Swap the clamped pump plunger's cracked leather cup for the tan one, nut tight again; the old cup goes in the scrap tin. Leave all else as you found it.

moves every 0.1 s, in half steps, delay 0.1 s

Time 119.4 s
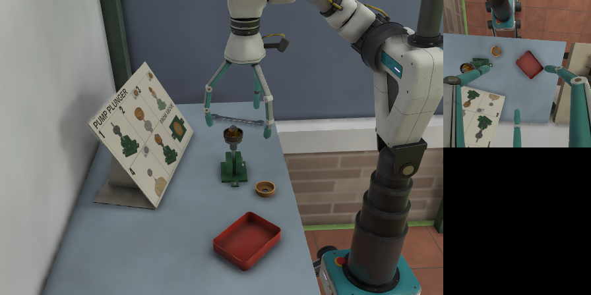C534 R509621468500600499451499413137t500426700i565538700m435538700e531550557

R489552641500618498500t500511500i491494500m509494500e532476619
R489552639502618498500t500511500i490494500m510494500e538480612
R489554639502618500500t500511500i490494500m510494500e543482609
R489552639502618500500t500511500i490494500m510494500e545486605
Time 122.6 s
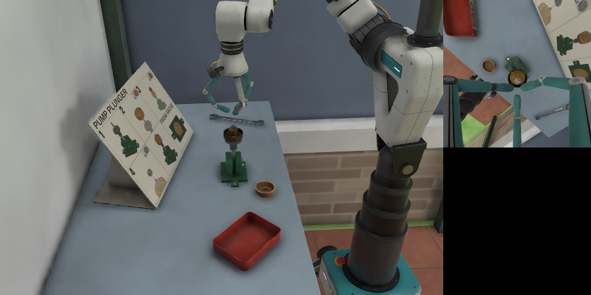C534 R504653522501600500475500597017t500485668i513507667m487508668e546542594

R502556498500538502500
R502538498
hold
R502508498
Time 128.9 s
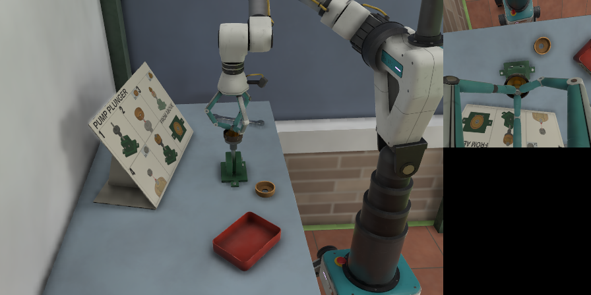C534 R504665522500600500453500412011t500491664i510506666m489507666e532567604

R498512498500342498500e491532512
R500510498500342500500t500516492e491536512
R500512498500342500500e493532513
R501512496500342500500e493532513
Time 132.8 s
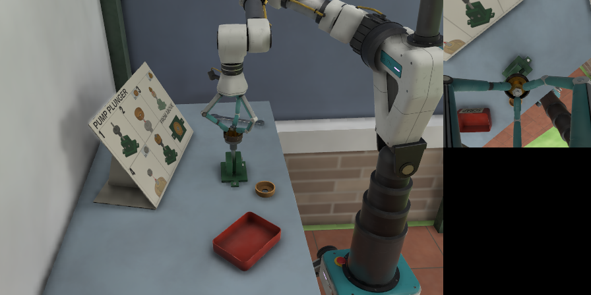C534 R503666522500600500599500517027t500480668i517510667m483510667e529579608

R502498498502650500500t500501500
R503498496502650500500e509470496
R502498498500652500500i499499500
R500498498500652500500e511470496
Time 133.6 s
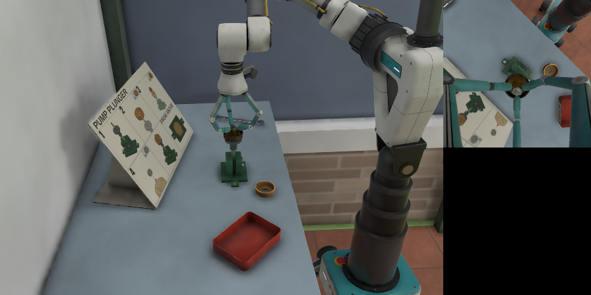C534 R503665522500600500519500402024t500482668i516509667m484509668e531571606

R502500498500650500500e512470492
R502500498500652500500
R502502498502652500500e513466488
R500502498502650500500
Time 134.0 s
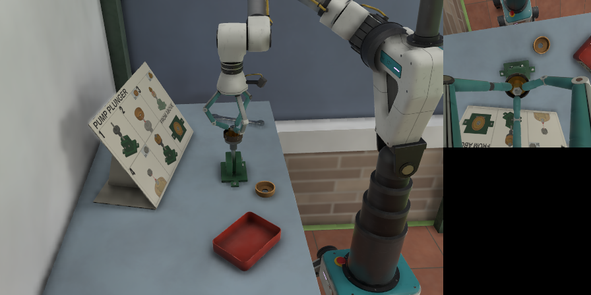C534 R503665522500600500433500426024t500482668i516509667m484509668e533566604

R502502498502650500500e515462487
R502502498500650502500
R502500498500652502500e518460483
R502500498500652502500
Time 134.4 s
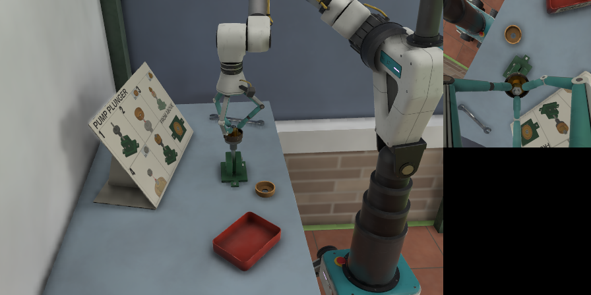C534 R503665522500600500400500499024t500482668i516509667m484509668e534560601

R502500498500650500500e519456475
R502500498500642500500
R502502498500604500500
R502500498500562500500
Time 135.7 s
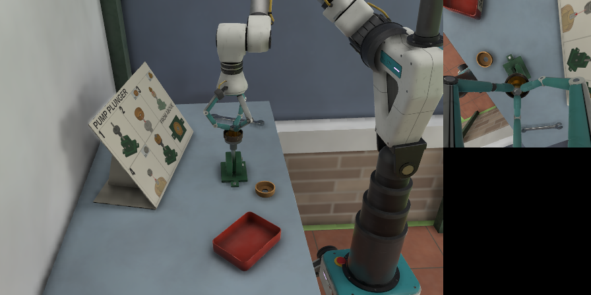C534 R503665522500600500444500583016t500486668i512507667m488508668e538551596

Rt500501499i499499499m501499499
Rt500504497i497498497m504497497
Ri496498497m506497497
R502500498500492500500
R502500498500450500500
R502500498500402500500e489530524
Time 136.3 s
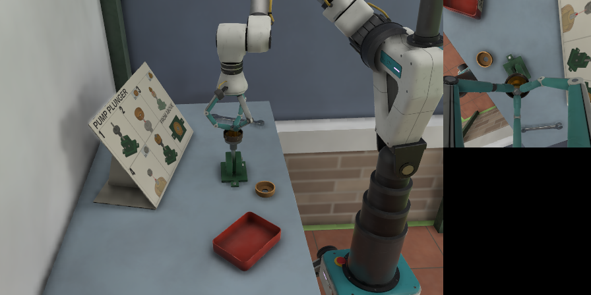C534 R503665522500600500443500582013t500487667i511507667m489507667e538552596

R502500498500366500500
R502500498500350500500e486542530
R502500498500342500500t500504498i496497498m505497497
R502500498500340500500t500505497i495496497m506497496e488540528
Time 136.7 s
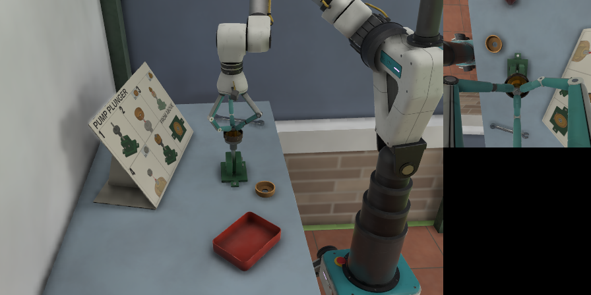C534 R503665522501600500406500535013t500487667i511507667m489507667e536557599

R502500498500338500500m507496496
R502500498500338500500e489536522
R502500498500338500500
R502500498500340500500t500505498e492534521
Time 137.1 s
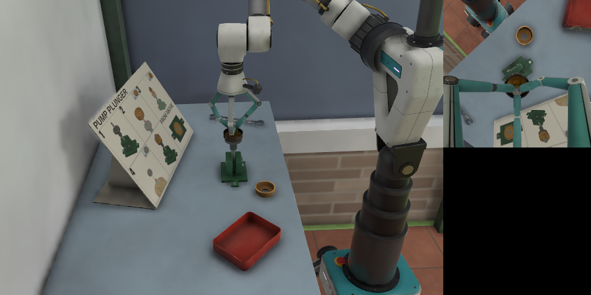C534 R503665522500600500414500450013t500487667i511506667m489507667e533563603

R502500498500340500500
R502500498500338500500e492534517
R500500498500338500500
R500500498500338500500e495526513
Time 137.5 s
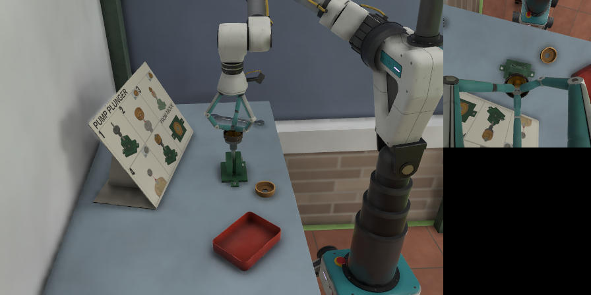C534 R503665522500600500484500401013t500487667i511506667m489507667e532569605

R500500498500338500500
R502500498500338500500
R502500498500338500500e496526511
R502500498500338500500
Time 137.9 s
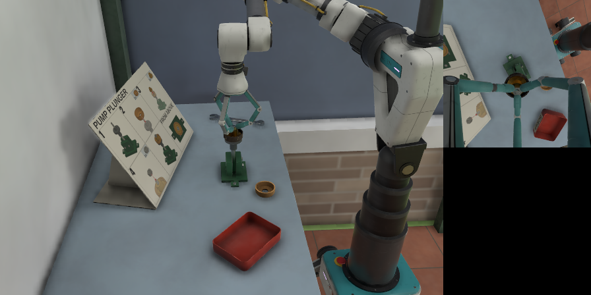C534 R503665522500600500566500425013t500487667i511506667m489507667e530574607

R502500498500338500500e496524509
R502500498500340500500
R500500498500340500500e496522507
R502500498500338500500
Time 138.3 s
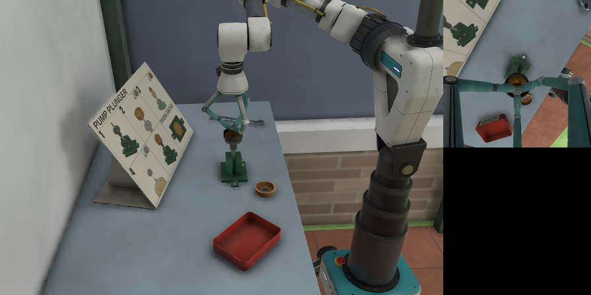C534 R503665522500600500600500504013t500487667i511506667m489507667e529578608

R500500498500338500500e496524507
R502500498500346500500i493497497m506496497
R500500498500388500500e499514506
R502500498500434500500
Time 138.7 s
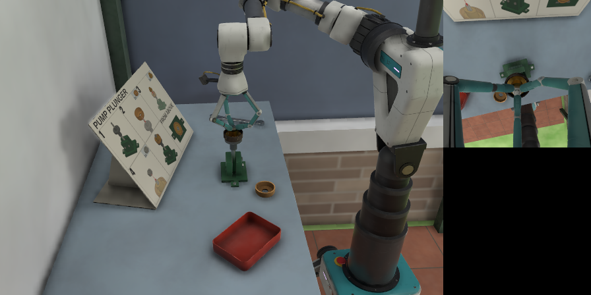C534 R503665522500600500569500572013t500487667i511506667m489507667e528582609

hold
hold
hold
hold
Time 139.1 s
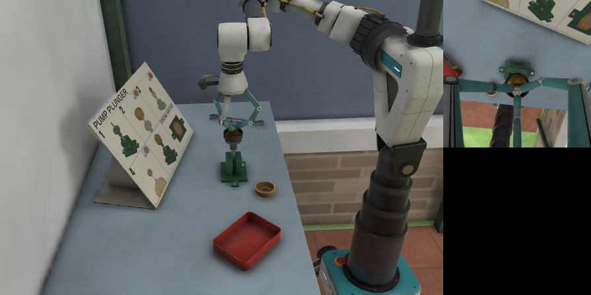C534 R503665522500600500537500593013t500487667i511507667m489507668e528583609

R502500498500502500500t500503498i495497497m505497497
R502500498500508500500t500501499i498499499m502499499
R502500498500530500500t500499500i501500500m499500500
R502500498500556500500t500499500i501501500m499501500
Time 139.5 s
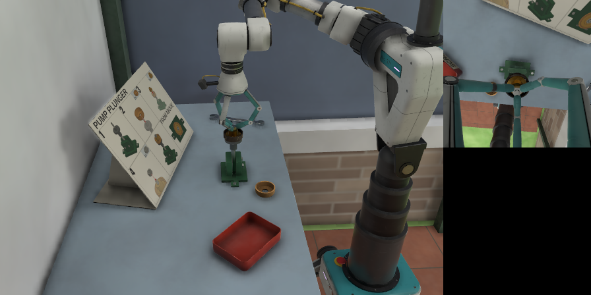C534 R503665522500600500538500592014t500487667i511507667m489507668e528583609

R502502498500590500500t500498500i502501500m498501500e506486501
R502502498500618500500t500498500i502502500m498501500
R502502498502638500500t500496500i503502500m497502500e507476497
R502502498502646500500m498501500
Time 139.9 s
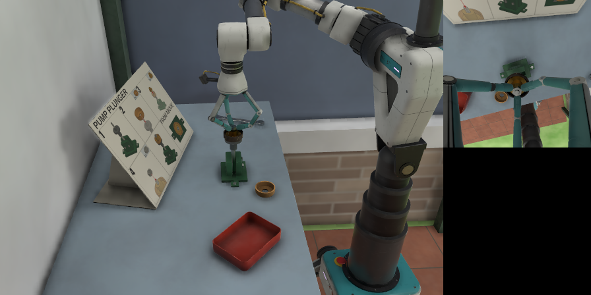C534 R503665522500600500578500563019t500484667i513508667m486509668e529581609

R500502498502650502500t500499500m498501500e507476497
R502504498500652500500
R503502496500652502500t500500501e508478500
R503502496500652500500t500499500e509472496
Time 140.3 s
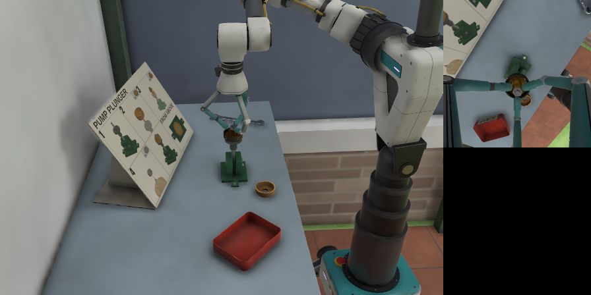C534 R503665522500600500599500486024t500482667i515509667m484510668e529578608

R503502496500652500500m500499499
R502502498500652500500
R502502498500652500500e509474496
R502500498500652500500
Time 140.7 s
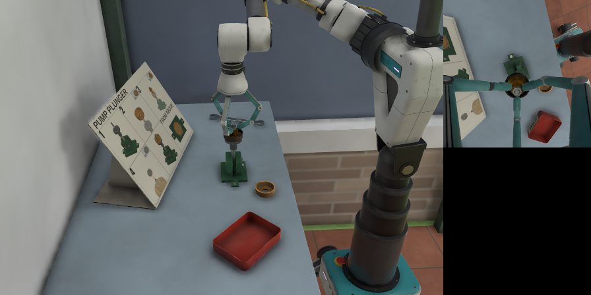C534 R503665522500600500556500417024t500481667i515509667m484509667e530574607

R502500498500652500500
R502500498500652500500e510470490
R500502498500652500500
R502502498500652500500
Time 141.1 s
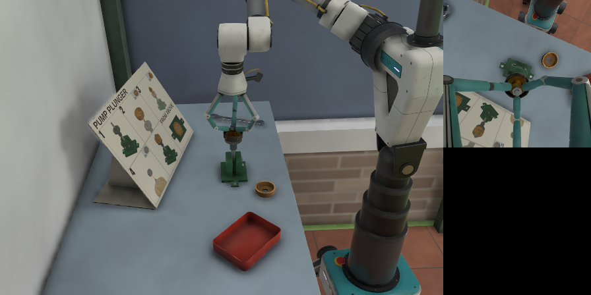C534 R503665522500600500477500403024t500481667i515509667m484509667e531570606

R502500498500652500500e512468490
R502500498500652500500
R502500498500652500500e514462482
R502500498500652500500
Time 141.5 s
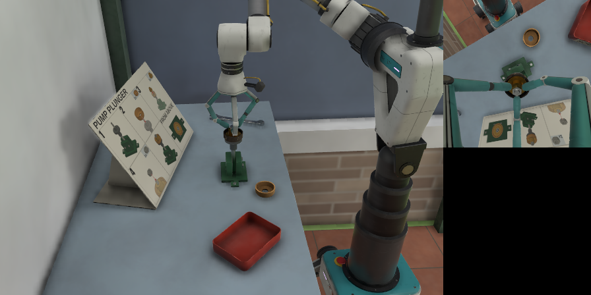C534 R503665522500600500413500452024t500481667i515509667m484509667e533564603

R502502498500652500500
R502500498500652500500e516462481
R502502498500650500500
R502500498502644500500
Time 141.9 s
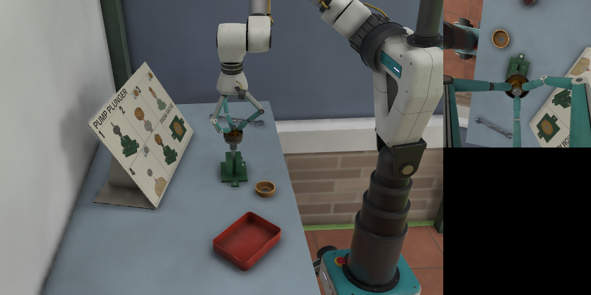C534 R503665522500600500405500532024t500481667i515509667m484509667e535559600

R502500498502606500500
hold
R502502498500526502500
R502502498
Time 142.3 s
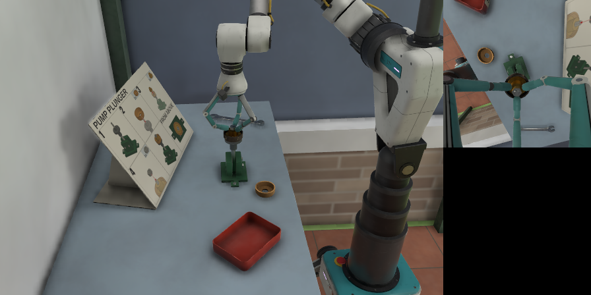C534 R503665522500600500436500577024t500481667i515509667m484509667e537554597

hold
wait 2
Rt500503500i498498500m502499500
Rt500505500i496497500m504498500
hold
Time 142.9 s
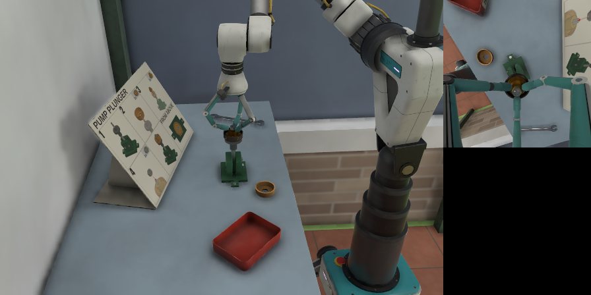C534 R503665522500600500438500578021t500483667i514508667m485508667e537554597

Rt500505500i496498500m504498500
Rt500500501i496498500m504498500
Rt500501499i499499499m501500499
Rt500503497i496498497m504498497
Rt500506496i494496496m506496496
R502500498500492500500
R502500498500452500500e496512509
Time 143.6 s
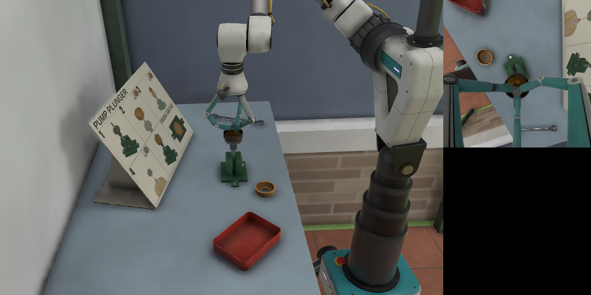C534 R503665522500600500438500578014t500487667i511506667m488507667e537554597

R502500498500404500500m506497497
R502500498500368500500e489534524
R502500498500350500500
R502500498502344500500
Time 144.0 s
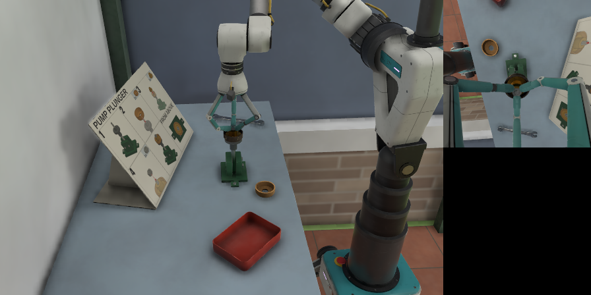C534 R503665522500600500412500548013t500487667i511506667m488506667e536557599

R502500498502342500500e487540524
R502500498500342500500
R502500498500340500500e490534518
R500500498500340500500
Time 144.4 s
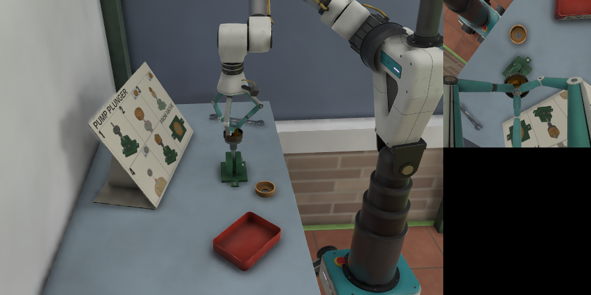C534 R503665522500600500407500465013t500487667i511506667m489506667e533563602

R500500498500340500500e492532517
R500500498500340500500
R500500498500340500500e493532515
R500500498502340500500
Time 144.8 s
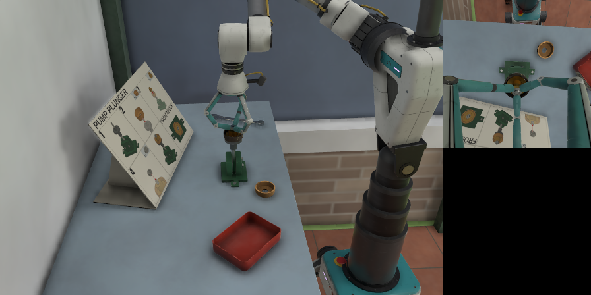C534 R503665522500600500467500405013t500487667i511506667m489506667e532568605

R500500498502340500500e493528513
R500500498502340500500
R500500498500340500500i493497496e496526511
R500500498500340500500
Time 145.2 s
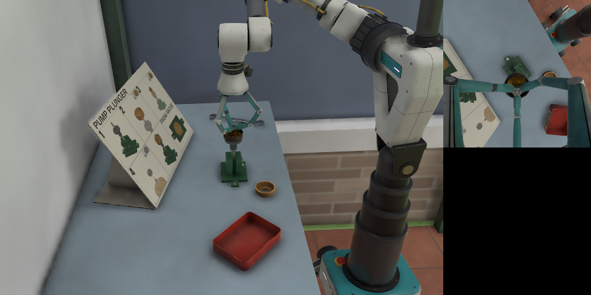C534 R503665522500600500552500414013t500487667i511506667m489507667e530573607

R500500498500340500500e496524509
R500500498502340500500
R501500496502340500500e496522509
R503500496500340500500
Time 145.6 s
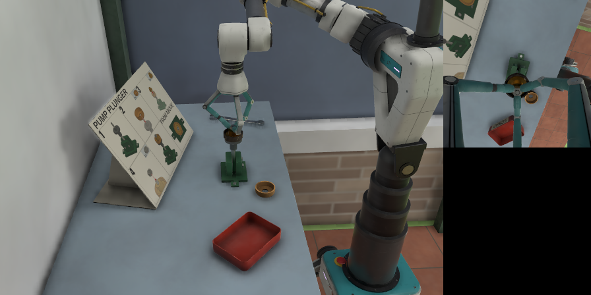C534 R503665522500600500599500485013t500488666i511507667m489507667e529578608

R503500496500340500500e498518508
R502500498500340500500
R502500498502348500500
R502500498502388500500
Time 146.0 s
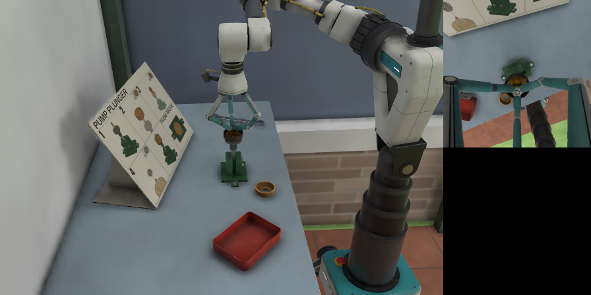C534 R503665522500600500575500566013t500488666i511507667m489507667e529581609

R502500498500434500500t500503499m506496497
hold
R502500498500490500500
hold
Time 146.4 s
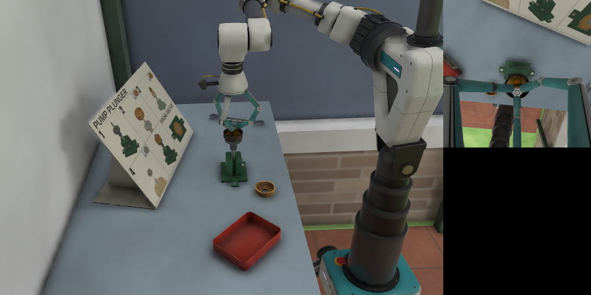C534 R503665522500600500535500594013t500487667i510506667m488506667e528584609

hold
R503500496500502500500i495497497m505497498
R503500496500508500500t500501499i498499499m502499499e502492498
R503500496500530500500t500499500i501500500m499500500e504490501
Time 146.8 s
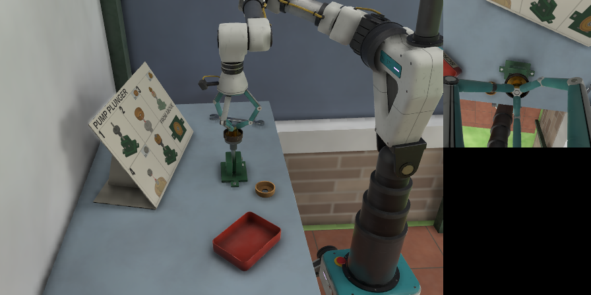C534 R503665522500600500535500594013t500487667i510506667m488506667e528584609

R502500498500556500500t500498500i501501500m499500500
R502500498500590500500t500498500i501501500m498501500e505488503
R502500498500618500500t500497500i502501500m498501500
R502500498500638500500t500497500i503502500m497502500e507478497
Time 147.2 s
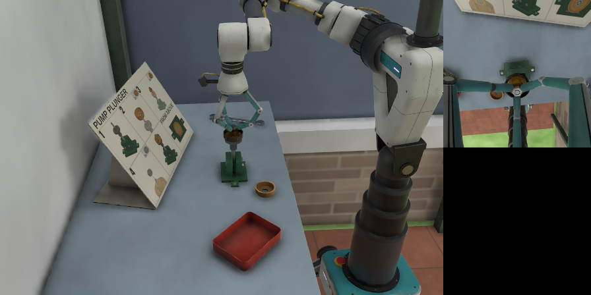C534 R503665522500600500563500577018t500485667i512507668m486508667e528582609

R502502498500646500500i503502499
R500502498500650500500m499500500e507476495
R502500498502652500500
R502500498500652500500e507476495
